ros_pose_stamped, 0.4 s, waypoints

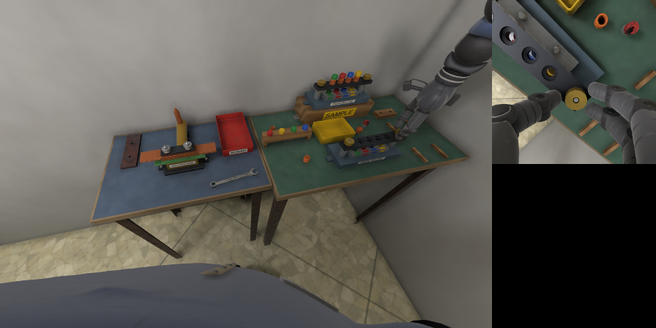R 731 -380 107, 0 0 -100, 93 -36 0, 33, tips 0 -28 176, 15 28 178, -15 27 178. Base. Camera 127 13 554, 57 16 -80, 27 -96 -1
pose: {position: {x: 0.7312, y: -0.3800, z: 0.1065}, orientation: {x: 0.826, y: 0.564, z: 0.003, w: 0.000}}
gripper: {position: 0.0329}
thumb: {thumb_x: 0.0000, thumb_y: -0.0280, thumb_z: 0.1761}
index: {index_x: 0.0152, index_y: 0.0278, index_z: 0.1782}
middle: {middle_x: -0.0152, middle_y: 0.0270, middle_z: 0.1784}
base: {forward: 0.0000, left: 0.0000, turn_left: 0.000}

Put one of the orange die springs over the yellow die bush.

pose: {position: {x: 0.7432, y: -0.3651, z: 0.1271}, orientation: {x: 0.793, y: 0.609, z: 0.003, w: 0.000}}
gripper: {position: 0.0330}
thumb: {thumb_x: 0.0000, thumb_y: -0.0277, thumb_z: 0.1761}
index: {index_x: 0.0152, index_y: 0.0274, index_z: 0.1782}
middle: {middle_x: -0.0152, middle_y: 0.0272, middle_z: 0.1784}
